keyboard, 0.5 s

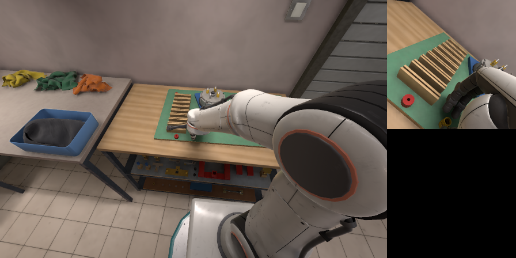R 0 657 493, 0 100 3, -1 -3 100, 26, tips 22 43 177, 34 90 178, 9 90 178, -14 57 94, -31 55 85. Base. Head 5 52. Camera 1466, 0 78 62, 100 0 0

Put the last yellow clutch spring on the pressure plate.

> f2 x3 thumb 0 4 0 index 0 -3 0 middle 0 -3 0
